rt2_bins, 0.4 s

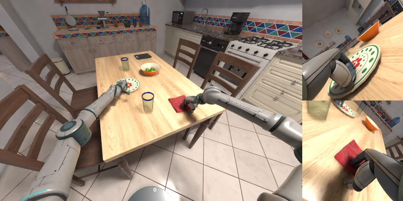R 585 -266 18, -4 -1 -100, 92 39 -4, 52, tips 15 15 122, 21 80 123, 4 83 123, -13 80 120, -28 82 106. L 856 187 12, 52 -7 -85, -84 10 -53, 0, tips 22 -45 80, 17 -55 120, 6 -37 88, -9 -32 78, -20 -32 71. Camera 131 -3 538, 73 -3 -69, -4 -100 0

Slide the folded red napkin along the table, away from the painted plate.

0 88 129 127 129 128 110 118 128 128 128 128 128 128 127 127 128 128 128 128 128 128 128 118 129 128 128 128 128 255 128 128 128 128 131 127 128 128 128 128 128 128 128 128 128
